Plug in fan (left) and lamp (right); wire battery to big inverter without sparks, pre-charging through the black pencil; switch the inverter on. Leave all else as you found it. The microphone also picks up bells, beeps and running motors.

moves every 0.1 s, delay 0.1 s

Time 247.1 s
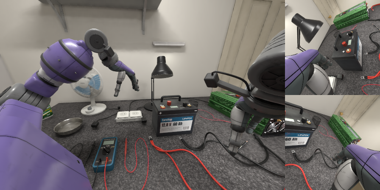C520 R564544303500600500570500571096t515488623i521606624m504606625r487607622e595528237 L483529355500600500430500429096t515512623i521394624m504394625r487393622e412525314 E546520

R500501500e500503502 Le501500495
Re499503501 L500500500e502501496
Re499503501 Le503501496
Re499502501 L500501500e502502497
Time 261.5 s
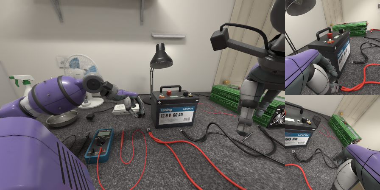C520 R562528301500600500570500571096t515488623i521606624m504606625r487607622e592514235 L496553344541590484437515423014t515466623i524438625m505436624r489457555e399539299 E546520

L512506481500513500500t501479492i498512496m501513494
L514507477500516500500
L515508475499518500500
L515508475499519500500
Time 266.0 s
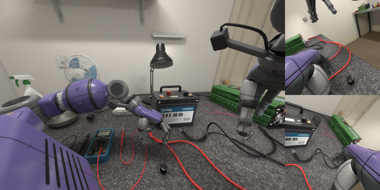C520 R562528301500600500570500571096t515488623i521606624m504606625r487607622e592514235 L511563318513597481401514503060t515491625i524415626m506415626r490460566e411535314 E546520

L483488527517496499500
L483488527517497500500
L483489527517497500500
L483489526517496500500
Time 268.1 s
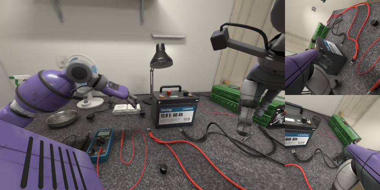C520 R562528301500600500570500571096t515488623i521606624m504606625r487607622e592514235 L475547352501588547400506492096t515512623i524395624m506394625r490460566e398545298 E546520

L476496506502497504500
L489498503e497499496
hold
L500500500
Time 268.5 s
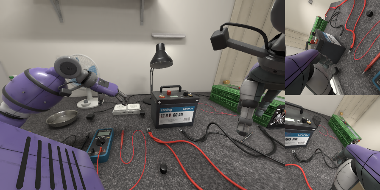C520 R562528301500600500570500571096t515488623i521606624m504606625r487607622e592514235 L464545355494586550401500488096t515512623i524394624m506394625r490460566e397546295 E546520

hold
hold
Lr500500501
Li499500500m499500500r500501513
Li498500500r499493537
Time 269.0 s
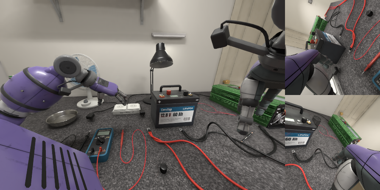C520 R561528301500600500570500571096t515488623i521606624m504606625r487607622e592514235 L464544355494587550401500488096t515512623i524394624m506394625r490460567e397545295 E546520

Li497500500m498500500r497456553
Li498500500r498439540
Lr499449516
Lr500475500
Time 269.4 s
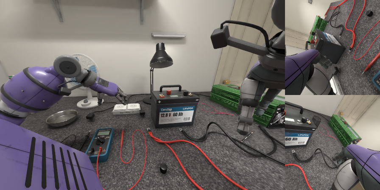C520 R561528301500600500570500571096t515488623i521606624m504606625r487607622e592514235 L464544355494587550401500488096t515512623i521394624m504394625r488412624e397545295 E546520

Lr500487498
hold
hold
L502500500500501500500
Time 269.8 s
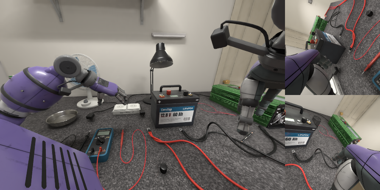C520 R561528301500600500570500571096t515488623i521606624m504606625r487607622e592514235 L464544355494587550401500488096t515512623i521394624m504394625r488393622e397545295 E546520

L505501501499502500500
L507501501499503500500e504501506
L510502501499504499500e505504507
L512501501500505499500e506503508
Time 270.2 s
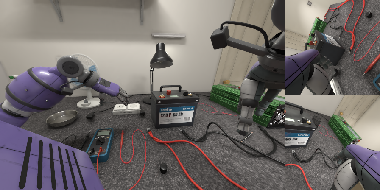C520 R562528301500600500570500571096t515488623i521606624m504606625r487607622e592514235 L466545355496587549400500491096t515512623i521394624m504394625r488393622e397546296 E546520

L514501501500505500500e507502510
L516501501499506500500e509501512
L518500501499507499500e510500513
L519499501500508499500e510499513
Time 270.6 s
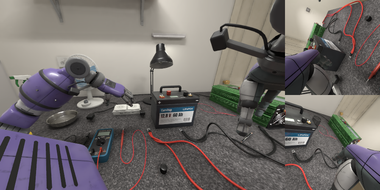C520 R562528301500600500570500571096t515488623i521606624m504606625r487607622e592515235 L473546356501588548400501500096t515512623i521394624m504394625r488393622e401547301 E546520

L520499501501508500500e510497513
L521497501501509501500e511495514
L521496501501509501500e513493515
L520495501501509502500e512490514
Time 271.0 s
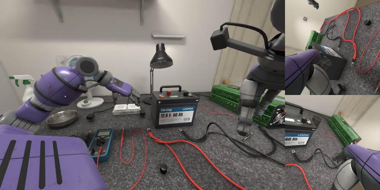C520 R562528301500600500570500571096t515488623i521606624m504606625r487607622e592514235 L482545356506587549401500512096t515512623i521394624m504394625r488393622e405546307 E546520

L518494501502509503500e510489512
L517492501503508503500e510486511
Re500500500 L515491502503507503500e510485510
L512490503504507504500e508482507
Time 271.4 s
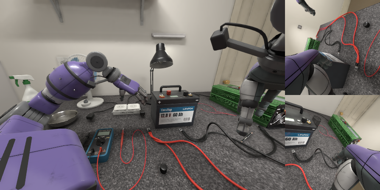C520 R562528301500600500570500571096t515488623i521606624m504606625r487607622e592514235 L490542357509586550403495524096t515512623i521394624m504394625r488393622e410540312 E546520

L507489504504506505500e505479506
L503489505504504505500
L498488506504502505500
L493487508505501505500
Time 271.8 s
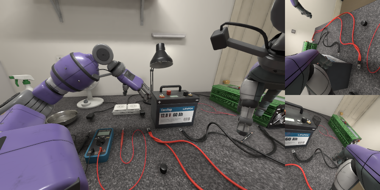C520 R562528301500600500570500571096t515488623i521606624m504606625r487607622e592514235 L492536359506583555406486531096t515512623i521394624m504394625r488393622e413530315 E546520

L488487510505500505500
L483487511504498505500
L477487511503496505500e498495497
L472488511503495504500
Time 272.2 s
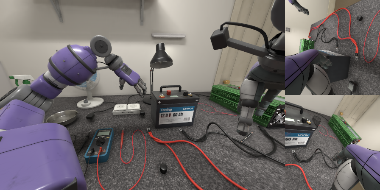C520 R562528301500600500570500571096t515488623i521606624m504606625r487607622e592514235 L486532363499580559407478529096t515512623i521394624m504394625r488393622e413528315 E546520

L467489511503494502500
L463492511502493501500
L459493510501492501500e474477471
L457495509501492500500
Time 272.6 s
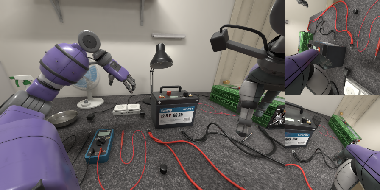C520 R562529301500600500570500571096t515488623i521606624m504606625r487607622e592515235 L471527368493578562405476520096t515512623i521394624m504394625r488393622e412533314 E546520

L446498509500489500500
L433498509500487499500
L429501506499486497500
L442506502498489496500
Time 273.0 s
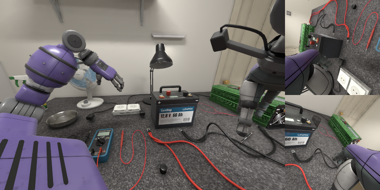C520 R562529301500600500570500571096t515488623i521606624m504606625r487607622e592515235 L453528370487579560403478509096t515512623i521394624m504394625r488393622e407536311 E546520

L457510500498492495500
L463513499498493495500
L466515498498494494500
L469516497497494494500
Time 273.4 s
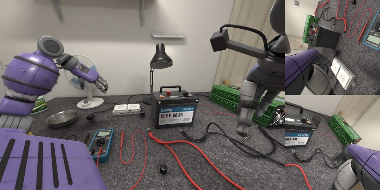C520 R562529301500600500570500571096t515488623i521606624m504606625r487607622e592515235 L433533369487582556401487497096t515512623i521394624m504394625r488393622e401546302 E546520

L473517497497495495500
L477518497497496495500
L481517497498496495500
L484515497498497495500
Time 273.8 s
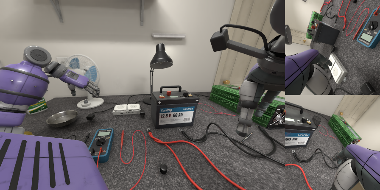C520 R562529301500600500570500571096t515488623i521606624m504606625r487607622e592515235 L423541367491585552401495491096t515512623i521394624m504394625r488393622e399552297 E546520

L488513497498498496500
L491511498498498497500
L494508499499499498500
L496505499
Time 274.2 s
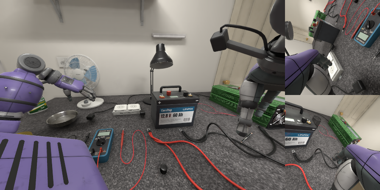C520 R562529301500600500570500571096t515488623i521606624m504606625r487607622e592515235 L419545366493586550401499488096t515512623i521394624m504394625r488393622e398555295 E546520

hold
hold
hold
Le497497496
Le492492490
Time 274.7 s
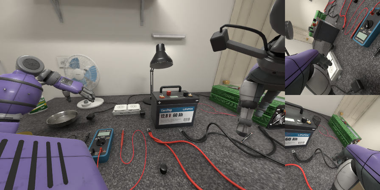C520 R562529301500600500570500571096t515488623i521606624m504606625r487607622e592515235 L418546366494587550401500488096t515512623i521394624m504394625r488393622e398556294 E546520

Le489488486
Le489486486
L500500500e490486486
Le490483486
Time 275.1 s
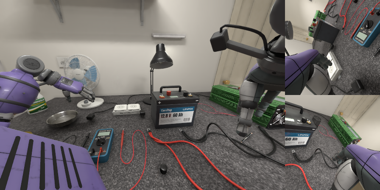C520 R562529301500600500570500571096t515488623i521606624m504606625r487607622e592515235 L418546366494587550401499488096t515512623i521394624m504394625r488393622e395551289 E546520

Le491483486
Le492483487
Le492481486
Re500500500 Le493479486
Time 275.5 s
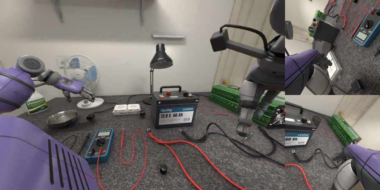C520 R562529301500600500570500571096t515488623i521606624m504606625r487607622e592515235 L418546366494587550401499488096t515512623i521394624m504394625r488393622e391544283 E546520

Le494478485
Le496478488
Le497477489
Le498478490
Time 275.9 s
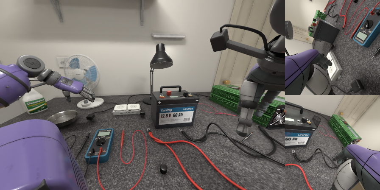C520 R562528301500600500570500571096t515488623i521606624m504606625r487607622e592515235 L418546366494587550401499488096t515512623i521394624m504394625r488393622e389534278 E546520

hold
hold
hold
L500506502t500499500i500504501m500501500r500501500
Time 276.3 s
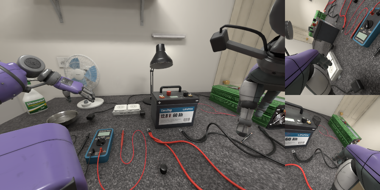C520 R562529301500600500570500571096t515488623i521606624m504606625r487607622e592515235 L418546366494587550401500488096t515512623i521394624m504394625r488393622e388529275 E546520

L499510504500499499500t500494501i500510501m500506500r500507500
L499512505t500489501i500515501m500512500r500512500e500510502
L499513505500500500500t500485501i500512500m500512500r500511500e501513506
L500517507t500487500i500511500m500512500r500511500e502515508
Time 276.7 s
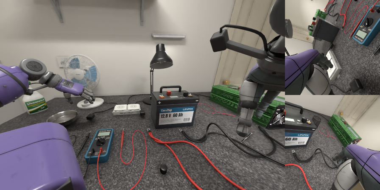C520 R562529301500600500570500571096t515488623i521606624m504606625r487607622e592515235 L418550367494587550401501487088t515506624i521405626m504400625r488400622e388531276 E546520

L499520508t500488500i500511500m500512500r500511500e502516508
L499521508t500488500i500505500m500512500r500511500e502517507
L499521508t500494500i500504500m500505500r500510500e502516506
L500517507t500496500i500503500m500505500r500505500
